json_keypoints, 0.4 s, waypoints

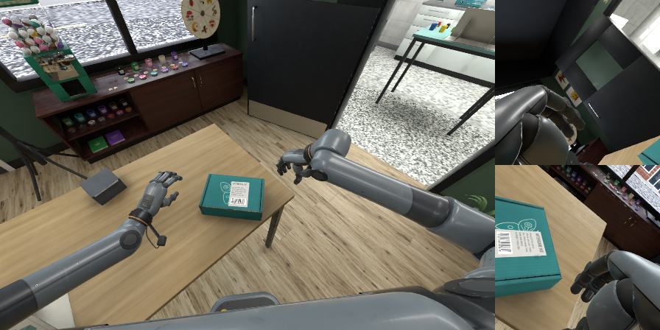R 500 -197 201, -8 -5 -100, 83 55 -10, 46, tips 17 16 123, 26 78 125, 6 78 125, -15 78 121. L 508 212 182, 72 -31 -62, -58 23 -78, 45, tips 17 -16 124, 26 -77 125, 6 -77 125, -15 -78 121. Base. Head -6 50. Camera 126 -7 735, 63 -6 -77, -10 -100 0
{"right": {"points": [510.5, -190.7, 320.3, 473.2, -214.5, 204.1, 527.7, -178.7, 197.7], "thumb": [16.9, 15.8, 123.4], "index": [26.3, 77.5, 124.6], "middle": [5.6, 78.1, 125.2], "ring": [-15.3, 77.6, 120.8]}, "left": {"points": [421.3, 249.5, 256.0, 489.0, 219.3, 156.3, 526.3, 204.7, 207.0], "thumb": [16.9, -16.1, 123.8], "index": [26.3, -77.0, 125.1], "middle": [5.6, -77.5, 124.9], "ring": [-15.4, -78.1, 121.4]}, "base": [0.0, 0.0, 0.000], "head": [-0.098, 0.880]}

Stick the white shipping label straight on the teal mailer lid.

{"done": true}
